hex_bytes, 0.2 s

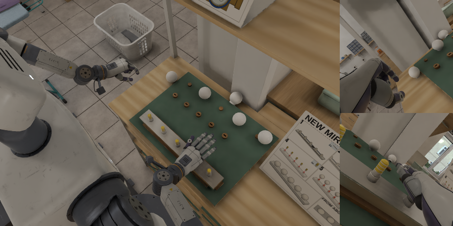R -10 1006 402, 33 88 34, 61 -48 63, 30, tips 55 104 75, 27 143 97, 4 153 102, -17 145 97, -40 123 85. L -264 886 740, 40 88 24, -76 47 -45, 14, tips 15 -27 124, 15 -68 125, 6 -44 74, -10 -40 66, -21 -39 59. Base. Camera 1022, -10 85 52, 99 12 0

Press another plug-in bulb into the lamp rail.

8007D1859800800800B0E800800800800800800800800800800800800800800800800800800800800800DB1800800800800800800800800800800800800800800800800800800
